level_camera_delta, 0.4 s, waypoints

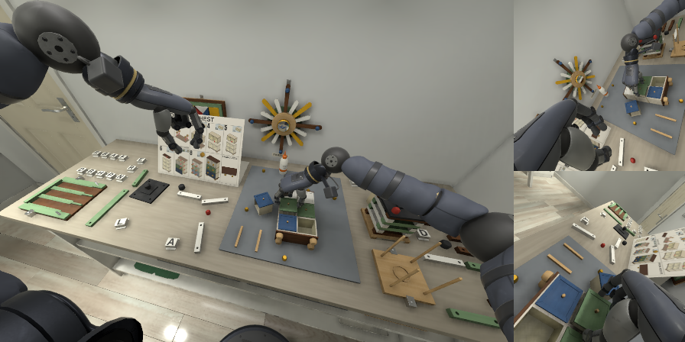R 110 485 374, 0 100 -1, -99 0 17, 37, tips 15 10 124, 15 80 125, 6 45 63, -10 42 56, -22 42 51. L -161 216 333, 0 100 0, -74 0 -67, 23, tips 15 -27 124, 24 -66 126, 7 -66 125, -10 -40 66, -21 -40 59. Base. Head 13 42. Camera 581, 0 66 75, 100 0 0

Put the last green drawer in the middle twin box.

R500510500500500499485t501514499i501487499m500500500r500500500l501500500 L500500500500501500499t500501500r500500500l500500500 B500500500
